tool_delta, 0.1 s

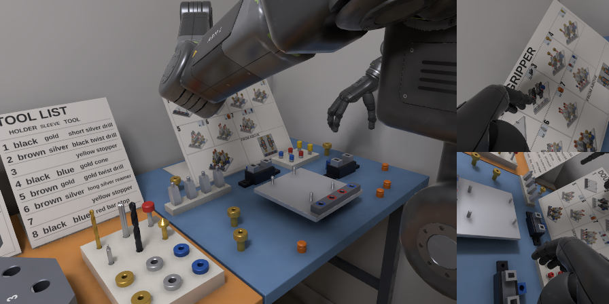R 337 277 891, 0 100 0, -100 0 -5, 88, tips 15 -5 124, 21 99 125, 4 99 125, -12 99 122, -28 97 106. L -62 173 924, 0 100 0, 4 0 -100, 96, tips 15 12 123, 21 -106 124, 4 -106 125, -13 -107 122, -28 -104 102. Base. Camera 425, -2 36 93, 100 4 0

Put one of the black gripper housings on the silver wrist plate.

R495510534500500461501t500499500i500500500m500500500r500499500l500501499 L500500500500500500500t500500500i500500500m500500500r500500500l500500500 B500500500
